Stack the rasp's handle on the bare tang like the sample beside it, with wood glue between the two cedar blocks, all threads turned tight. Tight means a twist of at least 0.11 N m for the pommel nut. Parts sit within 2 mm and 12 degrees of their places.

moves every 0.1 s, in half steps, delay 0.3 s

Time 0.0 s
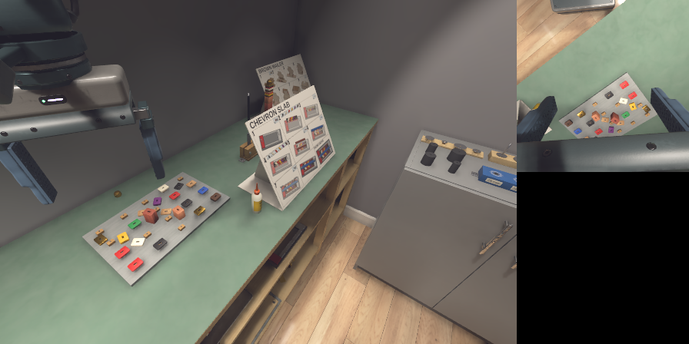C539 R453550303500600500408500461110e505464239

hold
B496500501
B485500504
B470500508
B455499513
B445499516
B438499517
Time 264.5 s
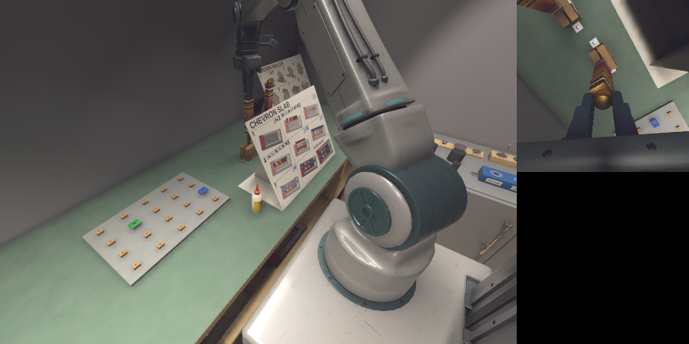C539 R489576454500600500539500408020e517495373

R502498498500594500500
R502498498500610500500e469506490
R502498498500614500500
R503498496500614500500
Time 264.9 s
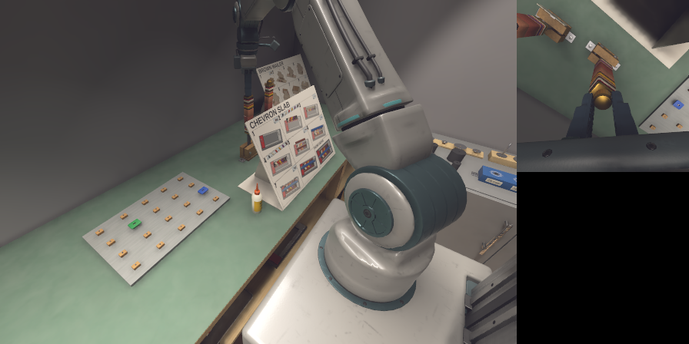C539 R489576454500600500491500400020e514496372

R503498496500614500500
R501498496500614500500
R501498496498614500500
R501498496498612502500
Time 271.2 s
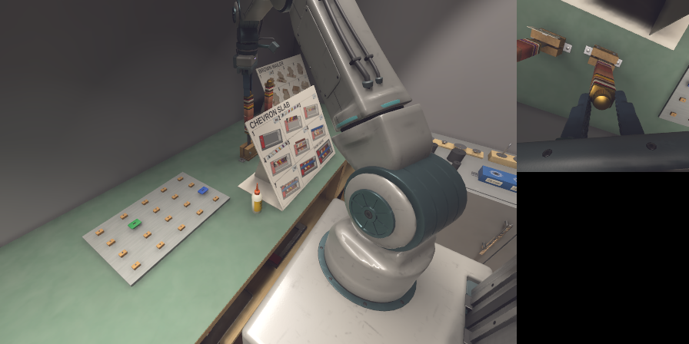C539 R489576454500600500492500400028e515496372

R500500500500386500500
R502500500500386500500
R500500500500386500500
R500500500500388500500
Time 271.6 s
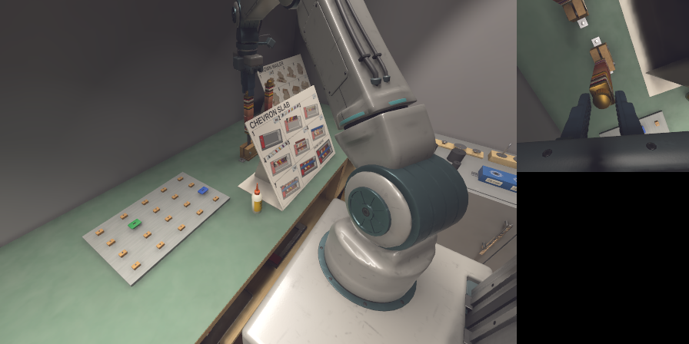C539 R489576454501600500566500425028e519495374

R500500500498398500500
R502500500500436500500
R500500500500474500500
hold
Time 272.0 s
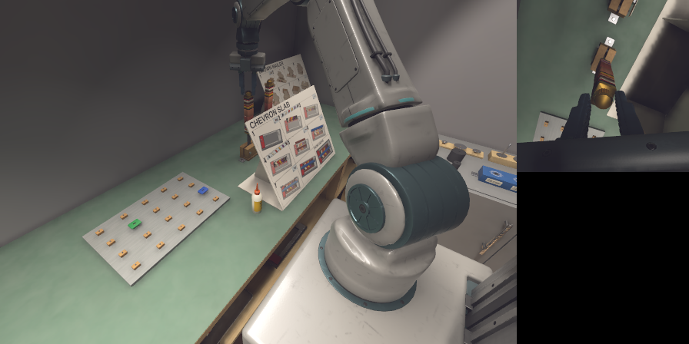C539 R489576454500600500600500495028e524495376

R498500500500500500486
hold
hold
hold
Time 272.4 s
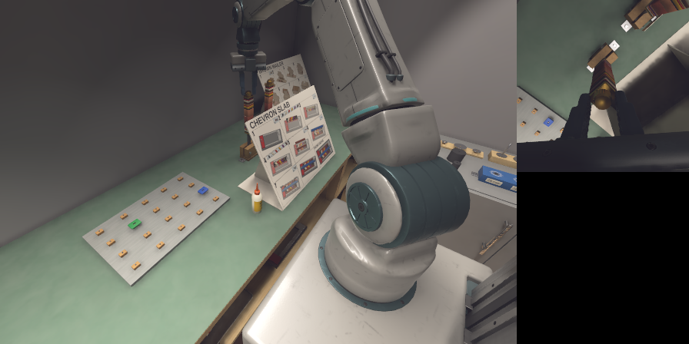C539 R490576454500600500597500524027e526496377

hold
R500500498500500500490
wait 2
R500500498500546500500
R500500498500590500500
R500500500500612500500
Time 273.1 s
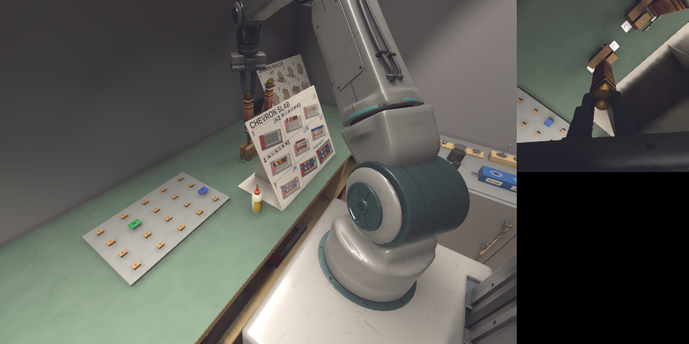C539 R490576454500600500597500524020e526495377

R500500500500612500500
R500500500500614500500
R500500500500608500500
R500498500500584500500
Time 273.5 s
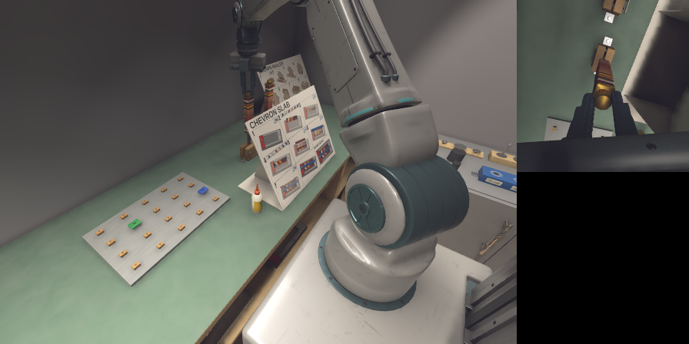C539 R489576454500600500590500456020e522495375

R500498498500556500500
R500498498500542500500
R500498498500538500500
R502498498500538500500e487500494
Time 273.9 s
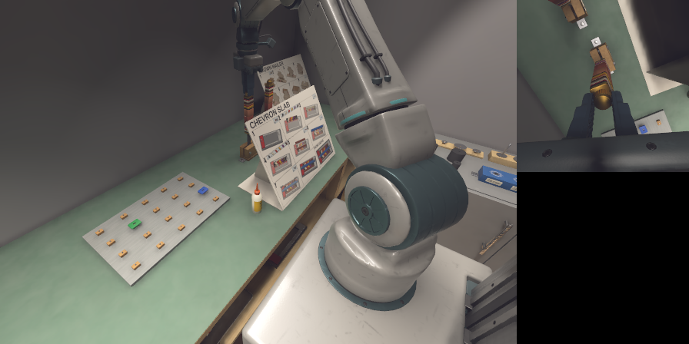C539 R489576454500600500552500415020e519496374

R502498498500542500500
R502498498500566500500
R502498498500588500500
R502498498500580500500
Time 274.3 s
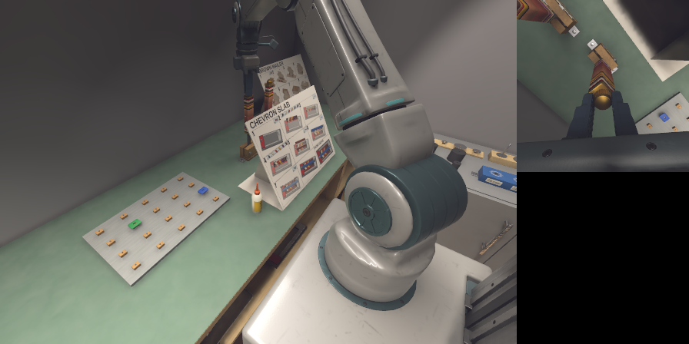C539 R489576454500600500526500404020e517496373

R502498498502556500500
R503498496502542500500
R501498496500538500500
R501498496498538500500
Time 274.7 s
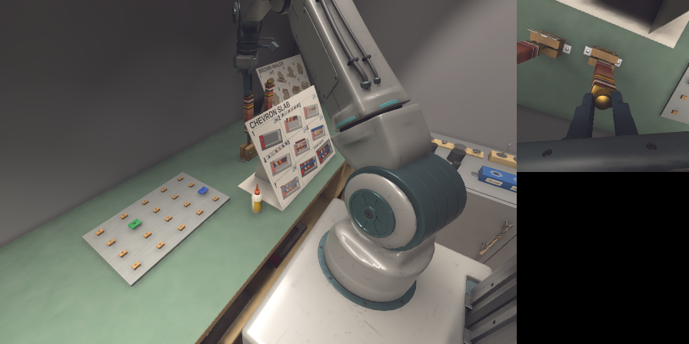C539 R489576454500600500475500403020e514496372

R501498496500536500500
R503498496500536500500
R503498496498538500500
R503498496498538500500
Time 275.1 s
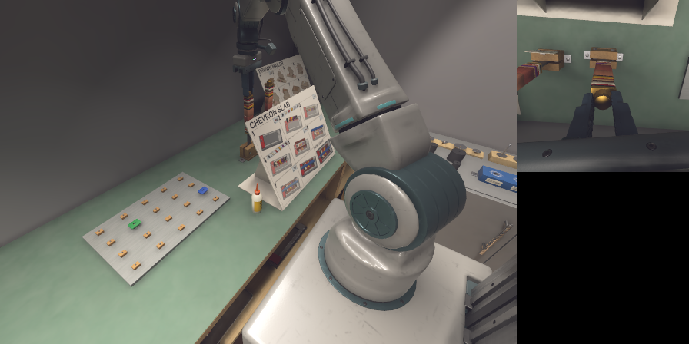C539 R489576455500600501447500415020e512496371

R501498496500538500500
R501498496500536500500
R501498496500542500500
R501498496498566500500
